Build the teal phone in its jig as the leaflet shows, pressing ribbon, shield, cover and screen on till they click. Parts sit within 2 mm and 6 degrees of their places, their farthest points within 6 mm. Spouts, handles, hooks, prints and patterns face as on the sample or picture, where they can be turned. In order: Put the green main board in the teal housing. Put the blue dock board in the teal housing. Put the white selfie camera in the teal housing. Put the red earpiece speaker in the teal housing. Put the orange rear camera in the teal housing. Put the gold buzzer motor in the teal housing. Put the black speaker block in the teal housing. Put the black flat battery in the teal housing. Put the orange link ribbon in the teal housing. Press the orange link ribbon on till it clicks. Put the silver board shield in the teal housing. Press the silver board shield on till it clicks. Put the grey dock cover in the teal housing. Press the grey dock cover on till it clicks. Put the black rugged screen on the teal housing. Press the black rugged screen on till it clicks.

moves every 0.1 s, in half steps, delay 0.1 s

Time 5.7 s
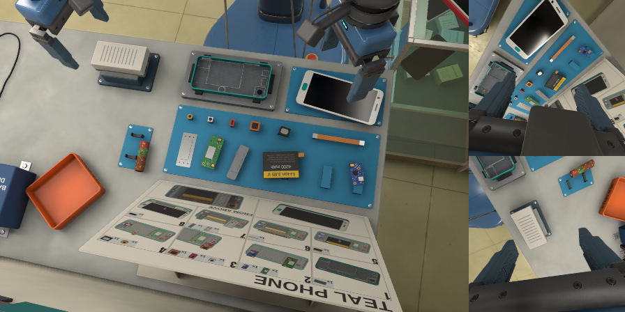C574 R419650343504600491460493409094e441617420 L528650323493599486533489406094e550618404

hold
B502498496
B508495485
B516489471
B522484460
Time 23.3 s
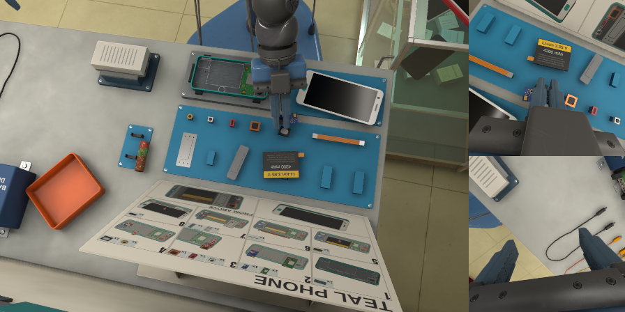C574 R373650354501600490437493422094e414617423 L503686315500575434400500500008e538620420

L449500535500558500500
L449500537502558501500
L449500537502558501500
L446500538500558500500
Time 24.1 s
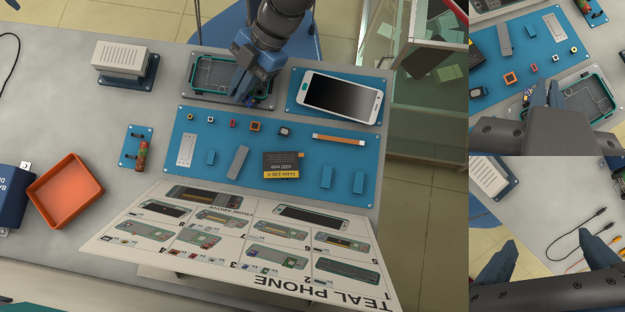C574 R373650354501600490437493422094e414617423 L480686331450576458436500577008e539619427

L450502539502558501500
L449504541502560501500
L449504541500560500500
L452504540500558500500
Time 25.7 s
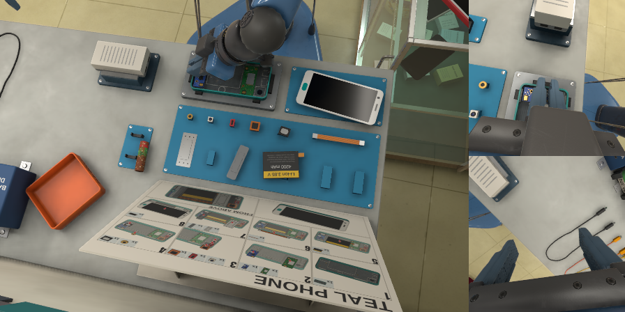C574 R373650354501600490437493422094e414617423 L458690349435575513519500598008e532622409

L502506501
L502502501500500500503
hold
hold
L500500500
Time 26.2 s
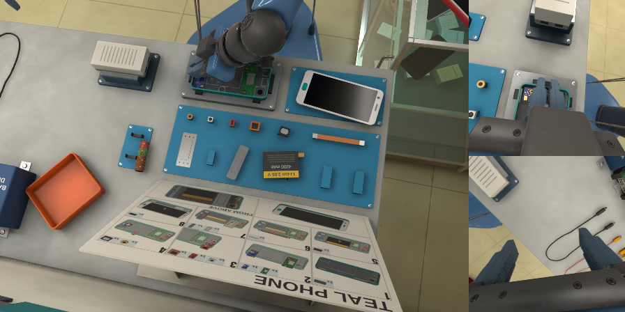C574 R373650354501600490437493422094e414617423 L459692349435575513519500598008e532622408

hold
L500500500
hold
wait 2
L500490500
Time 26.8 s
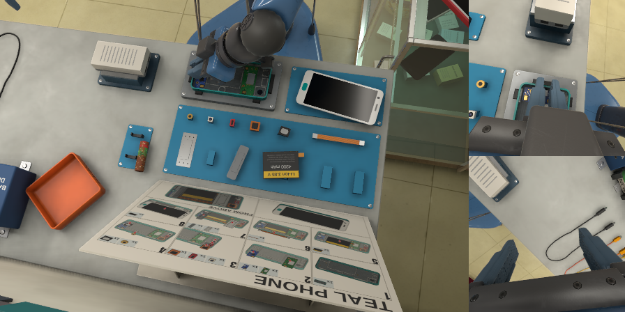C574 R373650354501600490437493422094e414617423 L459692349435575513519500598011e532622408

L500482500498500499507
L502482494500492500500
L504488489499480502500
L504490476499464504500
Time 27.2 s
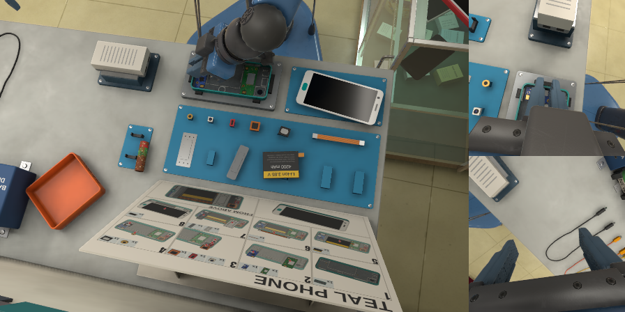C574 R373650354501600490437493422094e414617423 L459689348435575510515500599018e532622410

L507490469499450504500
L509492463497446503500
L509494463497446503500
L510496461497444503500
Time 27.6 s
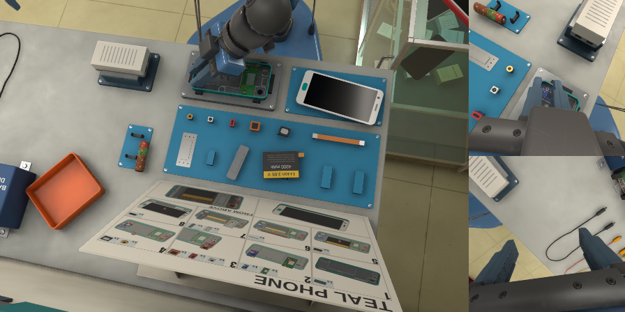C574 R373650354501600490437493422094e414617423 L460687341434573484479502598018e536621416

L512498462497444503500
L511498464499444504500
L511500464499446504500
L510500465499448504500
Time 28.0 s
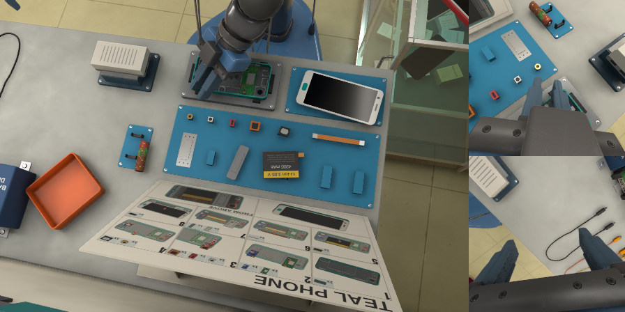C574 R373650354501600490437493422094e414617423 L463687332445572457441502580018e540620419

L511500468499450504500
L511502468497450503500
L512504466497450501500
L511506468499450504500
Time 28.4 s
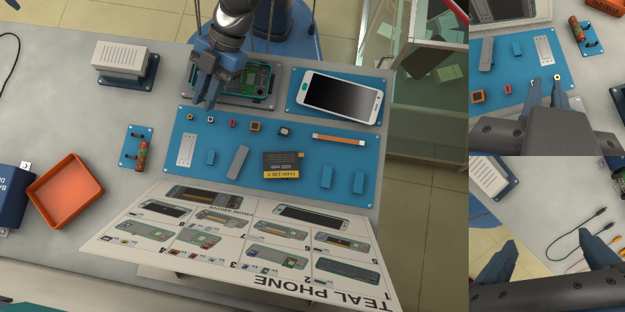C574 R373650354501600490437493422094e414617423 L465687325463570439415502553018e541621416

L513508471499450504500
L511508476499458502500
L507506486497472501500
L505504493497486501500
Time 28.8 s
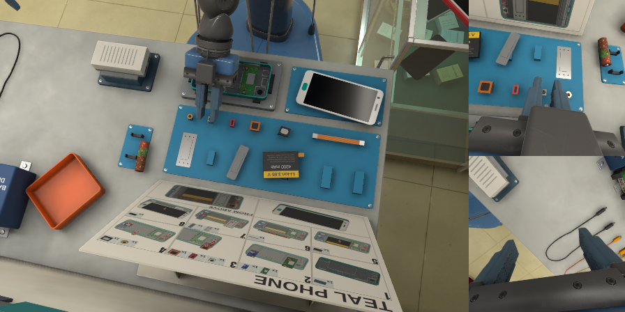C574 R373650354501600490437493422094e414617423 L467689319483568429403500523018e536622409

L503502499500494500500
hold
hold
L500504500
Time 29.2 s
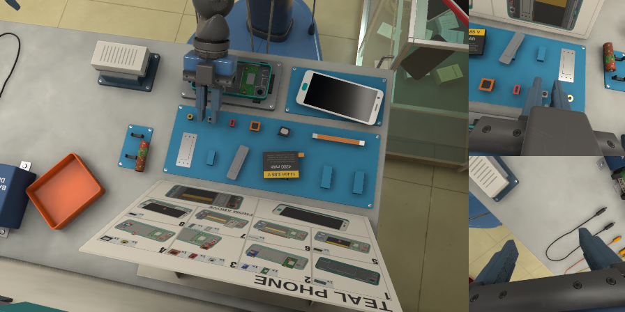C574 R373650354501600490437493422094e414617423 L467689319486568428402500519018e534622408

L500508500499502502500
L500508500
L499508502500500500497
L499506502
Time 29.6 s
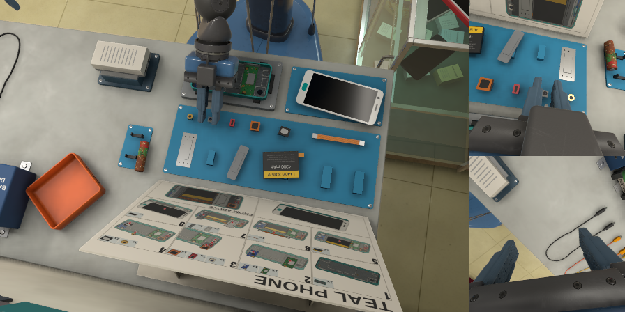C574 R373650354501600490437493422094e414617423 L467691319485568428402500520018e534622408

L500504500
hold
hold
L500500500500500500497
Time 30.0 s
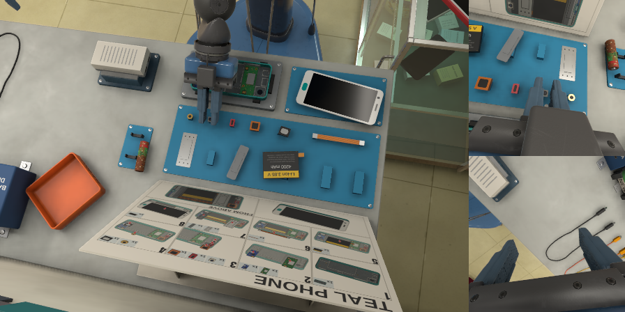C574 R373650354501600490437493422094e414617423 L467692319486568428402500519015e534622408

hold
L500500500500500500497
hold
hold
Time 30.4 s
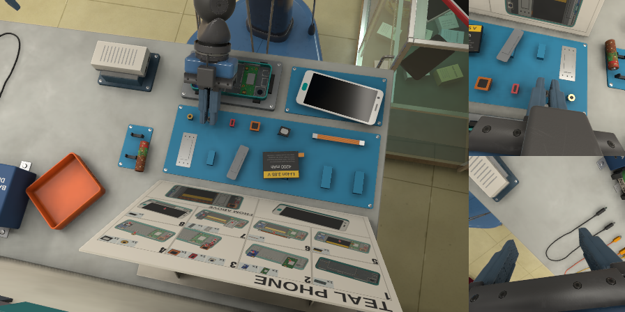C574 R373650354501600490437493422094e414617423 L467692319486568428402500519009e533622407

hold
L501490503
L503480503
L513476511499500496500
L525478524497500490500
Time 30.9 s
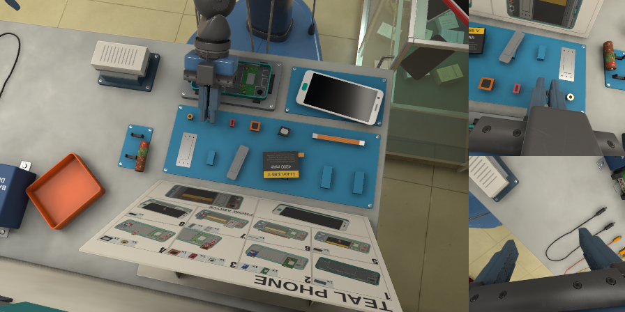C574 R373650354501600490437493422094e414617423 L468689320486568428402500519009e534622408

L548482545495500483500
L566484560495500477500
L574490567496500475500
L574496565494500475500
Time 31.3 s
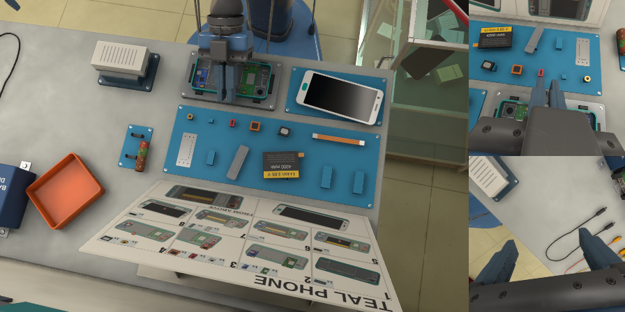C574 R373650354501600490437493422094e414617423 L479685330495567426403514519009e544621414

L569504561496500475500
L559508553497500478500
L541512538497500484500
L524512521497500490500
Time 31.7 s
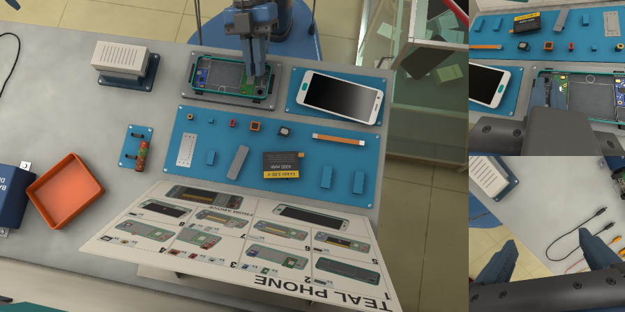C574 R373650354501600490437493422094e414617423 L492686342505565424406530519009e556617417

L511508510
L503502503
hold
hold
hold
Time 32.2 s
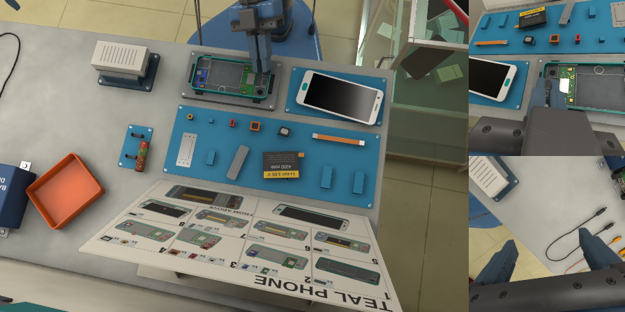C574 R373650354501600490437493422094e414617423 L496688345508564423408534519009e559617416

hold
hold
L498498499
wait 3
L500508500503498499500
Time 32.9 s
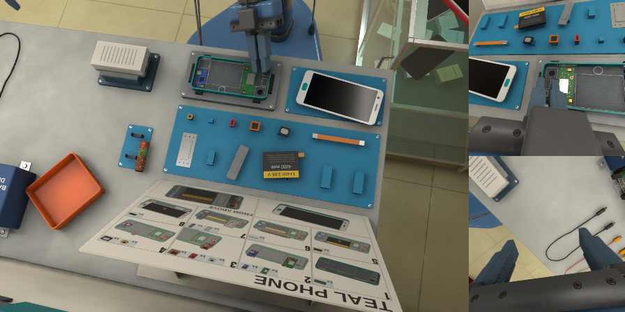C574 R373650354501600490437493422094e414617423 L495687344508564423408534519009e559617416

L500514500503498497500
L500512500
L500510500
hold
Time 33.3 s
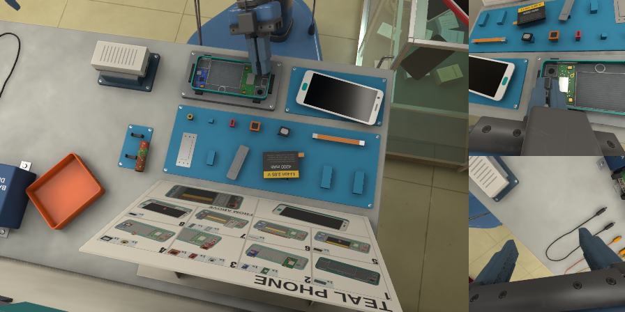C574 R373650354501600490437493422094e414617423 L495690344510565424408535518009e557617415

L500502500500500500504
L500502500
hold
hold
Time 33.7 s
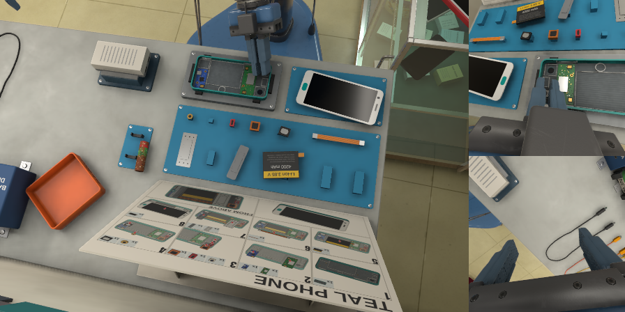C574 R373650354501600490437493422094e414617423 L495690344510565424408535518009e556618415

hold
hold
hold
hold
L502490501
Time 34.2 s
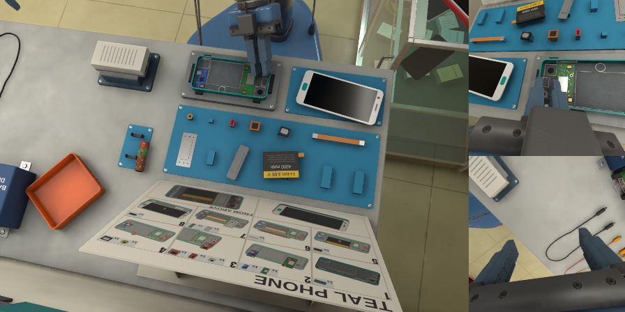C574 R373650354501600490437493422094e414617423 L495691344510565424408535518013e556618415

L501480498500500500503
L494480487501500504500
L484484473502500511500
L470488453502500518500
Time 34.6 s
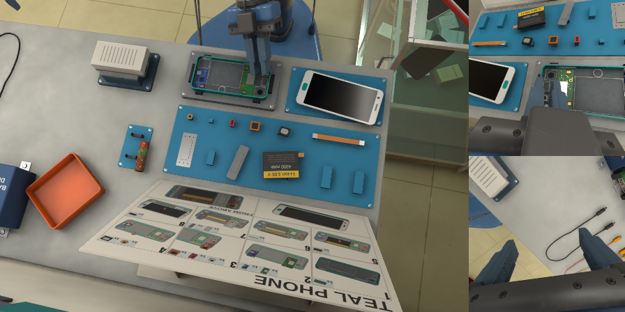C574 R373650354501600490437493422094e414617423 L494687342508565425407533519015e557617416

L459490436503500522500
L454494426504500525500
L456500427503500527500
L460506433503500527500
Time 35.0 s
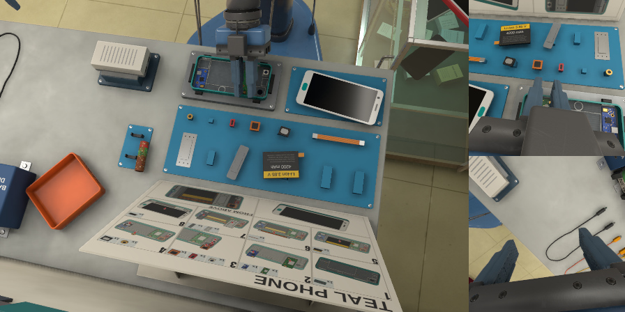C574 R373650354501600490437493422094e414617423 L485686328497568427403516519016e548619418

L466512441503502522500
L476514460501502515500
L488514481501500509500
L494508494
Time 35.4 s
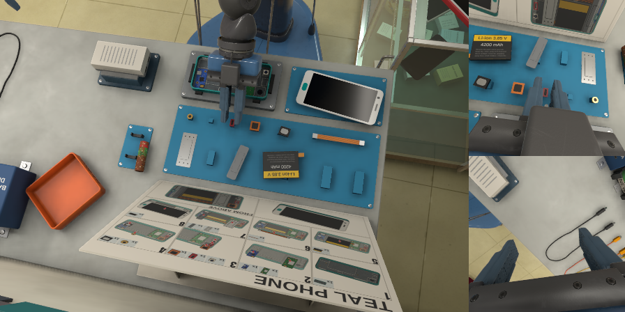C574 R373650354501600490437493422094e414617423 L479688317486568428402501520016e539621414

L498502499501500503500
hold
hold
L502504501
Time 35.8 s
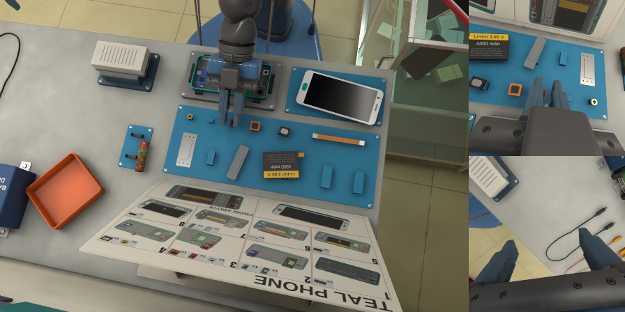C574 R373650354501600490437493422094e414617423 L478689317485568428402499520016e538621414

L502508501498500499500
L500510500
L500510500500500500497
L500506500
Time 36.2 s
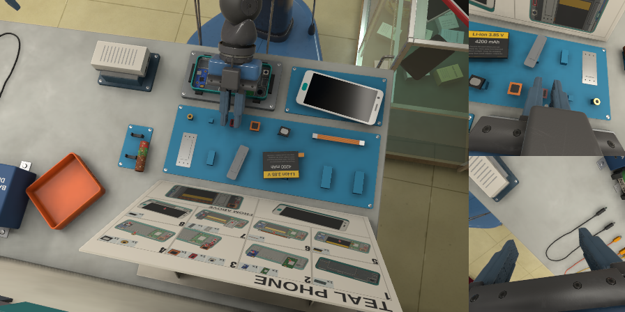C574 R373650354501600490437493422094e414617423 L479691317485568428402500520016e538621413

hold
hold
L500500500500500500497
hold
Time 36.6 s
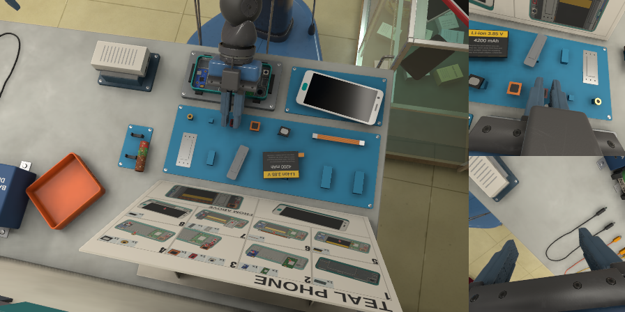C574 R373650354501600490437493422094e414617423 L479691317485568428402500520010e538621413

L500500500500500500497
hold
hold
L502490501
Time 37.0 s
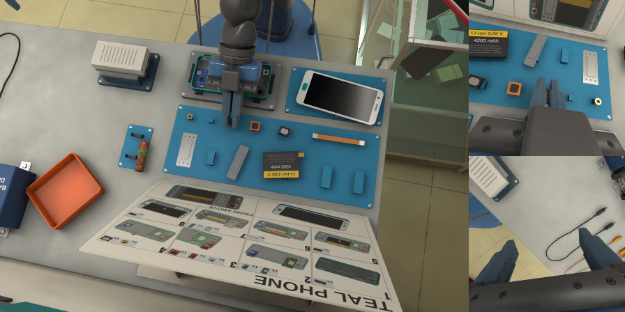C574 R373650354501600490437493422094e414617423 L479692317485568428402500520008e538621413

L501480503
L507478511499500496500
L513480522498500489500
L526482539496500482500
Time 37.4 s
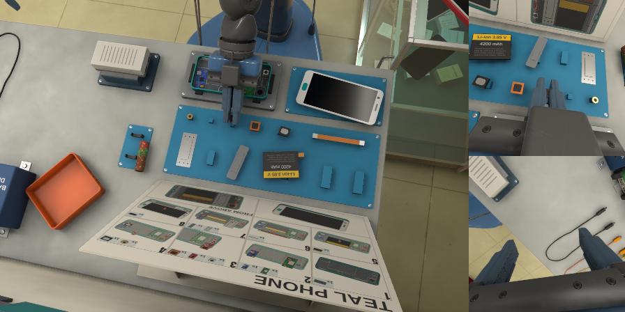C574 R373650354501600490437493422094e414617423 L480688318487568428402502520008e539621414

L537484551496500475500
L542490560495500473500
L542496560495500473500
L540502555494500475500
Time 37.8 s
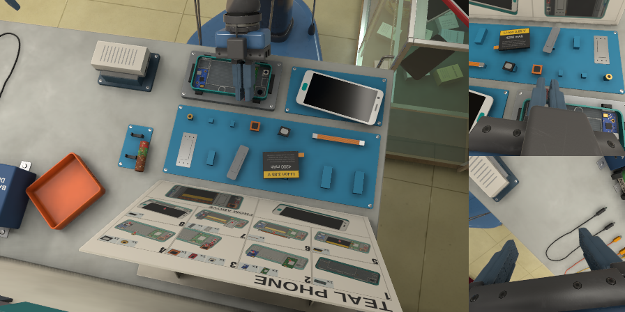C574 R373650354501600490437493422094e414617423 L488685330500566425404521519008e547619418

L534508548495500477500
L524512534496498482500
L513512517498498489500
L506506506
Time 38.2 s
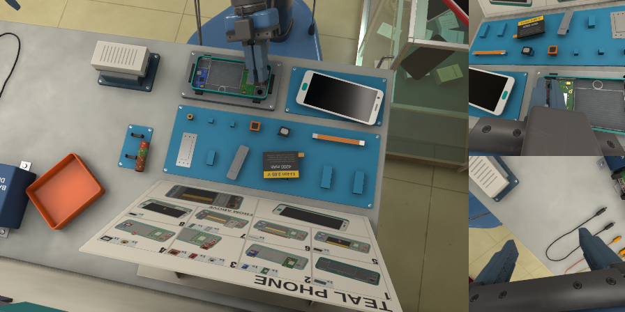C574 R373650354501600490437493422094e414617423 L494687339510563423409536518008e554618417

L501502503
hold
hold
L500508500501502496500
L499514502502502494500
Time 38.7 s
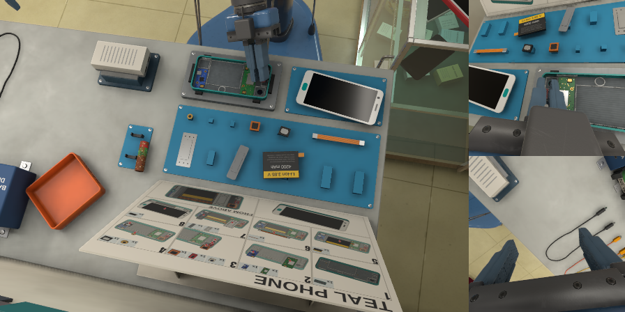C574 R373650354501600490437493422094e414617423 L494687339511563423409537518008e554618416

L499514502
L498510499
L498506499
L500504500500500500504
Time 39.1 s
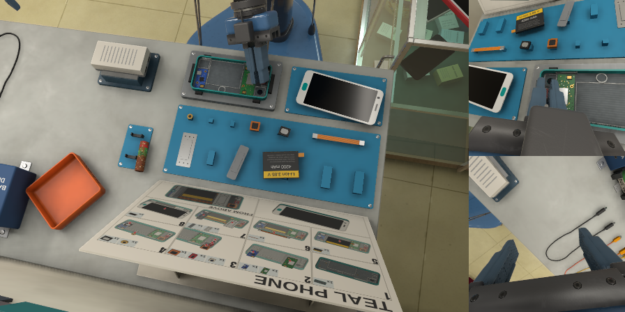C574 R373650354501600490437493422094e414617423 L494690339512563423410539519008e553619415

hold
hold
hold
hold
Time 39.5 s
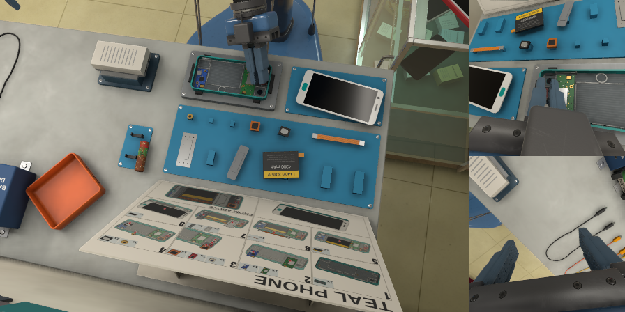C574 R373650354501600490437493422094e414617423 L494691339512563423410539519008e552619415

hold
hold
hold
L502490501
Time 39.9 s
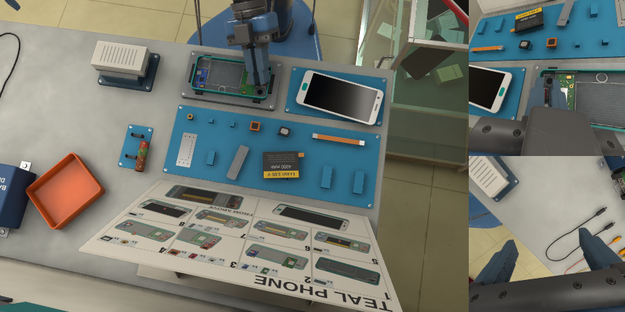C574 R373650354501600490437493422094e414617423 L494691339512563423410539519012e552619415

L501480498500500500514
L500480489501500504500
L496484475502500511500
L494488457503500520500
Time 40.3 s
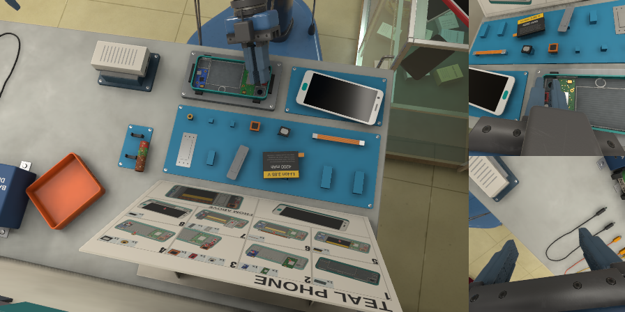C574 R373650354501600490437493422094e414617423 L494687338510564424409537519012e553618416

L491490442503500527500
L489494435504498529500
L488498434504498529500
L490506439505500527500
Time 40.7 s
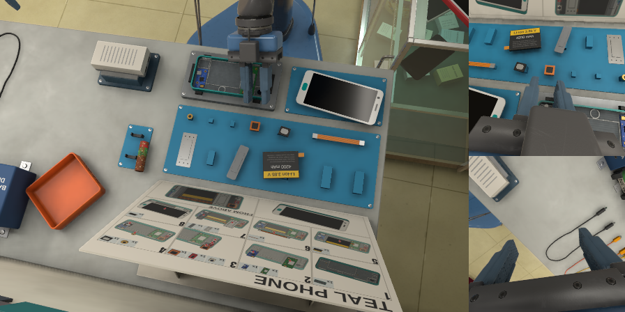C574 R373650354501600490437493422094e414617423 L492686325498567426403518519026e548619421

L492510446504500525500
L496512464502500518500
L498512482500500511500
L500508494
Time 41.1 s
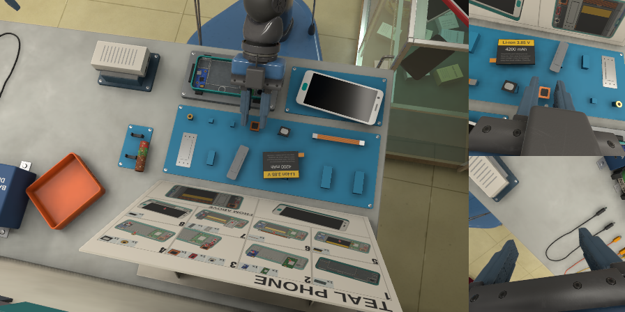C574 R373650354501600490437493422094e414617423 L490688315487568428402502519026e540620420

hold
hold
hold
L500504500499500502500
L500508500
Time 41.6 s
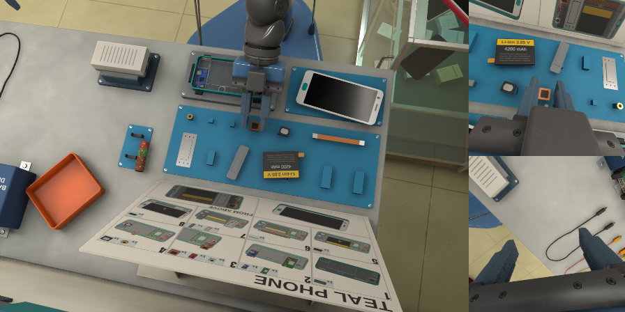C574 R373650354501600490437493422094e414617423 L490689314486568428402500519026e539620419

L500508500
L500508500500502500497
hold
L500504500500500500500
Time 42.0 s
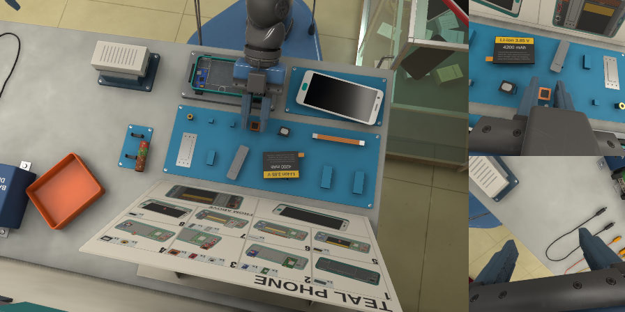C574 R373650354501600490437493422094e414617423 L490690314485567428402500519026e539621419

hold
L500500500500500500497
hold
L501500503500500500497
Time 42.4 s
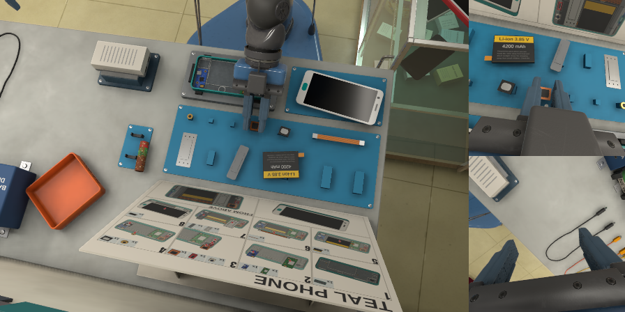C574 R373650354501600490437493422094e414617423 L490691314485567428402500520020e539621419

hold
L500500500
L500498500
L500490500
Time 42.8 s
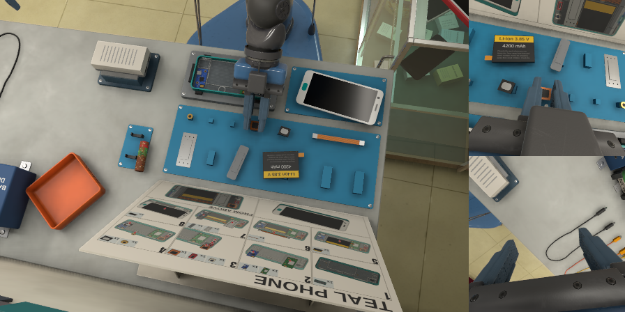C574 R373650354501600490437493422094e414617423 L490691314485567428402500520019e539621419

L500480500
L500468500
L499462502
L502466511499500496500
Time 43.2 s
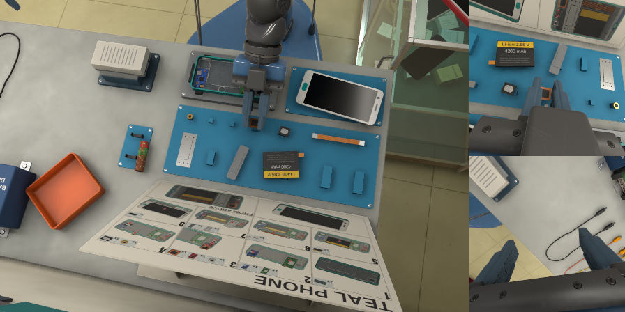C574 R373650354501600490437493422094e414617423 L490686314485567428402500520019e540620420

L503472527499500491500
L503480552497500484500
L506492572495500477500
L508510571495498477500
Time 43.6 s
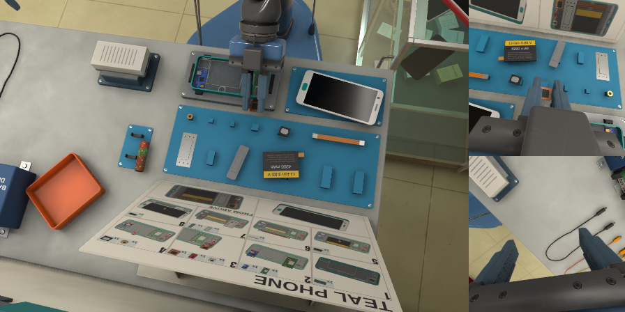C574 R373650354501600490437493422094e414617423 L491681323491568427402509520019e545619424

L506526560497498480500
L504530537497500484500
L501524515497500490500
L499514502499500496500
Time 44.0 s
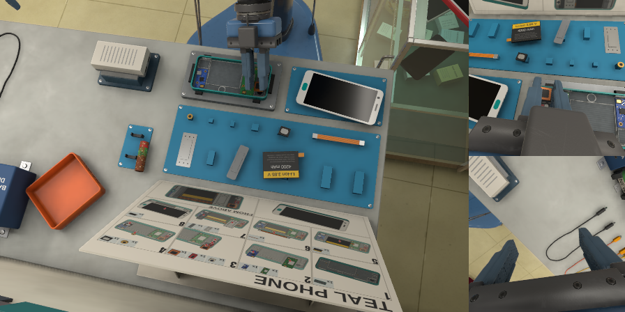C574 R373650354501600490437493422094e414617423 L492685334501566425404522519019e553618421

hold
hold
hold
hold
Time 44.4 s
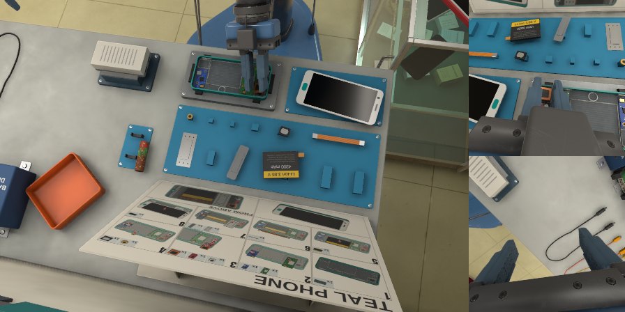C574 R373650354501600490437493422094e414617423 L492687334502566425405524519019e552618420

hold
L501502503
hold
hold
hold
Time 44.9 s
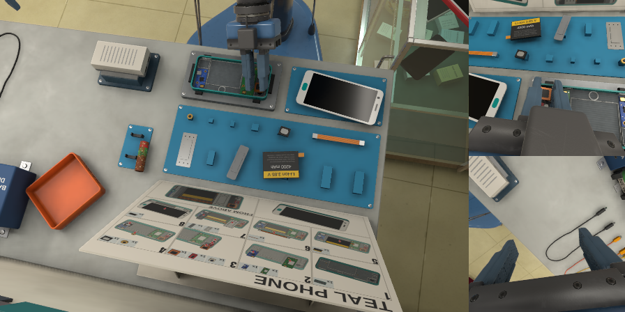C574 R373650354501600490437493422094e414617423 L492687334502566425405524519019e552618420

L500508500504500499500
L501514498509500499500
L501514498
L500512500
